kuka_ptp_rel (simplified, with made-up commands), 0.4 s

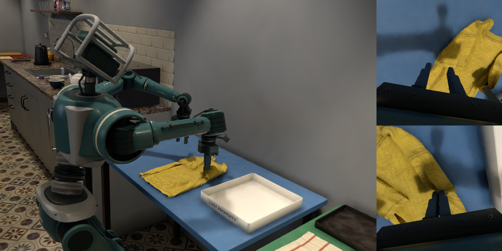R joints 97 20 -113 78 101 -73 -113, 528 -101 863, 0 -2 -100, -21 -98 2, 4. L joints 106 20 -116 77 -70 75 70, 535 108 923, 0 1 -100, 33 -94 -1, 37. Torso joints 358. Base. Camera -407 -1133 1507, 59 75 -31, 79 -60 5

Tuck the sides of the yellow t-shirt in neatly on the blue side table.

R: PTP_REL {A1 0.48, A2 2.25, A3 1.30, A4 0.07, A5 1.24, A6 0.26, A7 2.14}
R: GRIP(1.2)
L: PTP_REL {A1 -0.33, A2 -0.66, A3 0.06, A4 -0.52, A5 -0.03, A6 -0.11, A7 0.18}
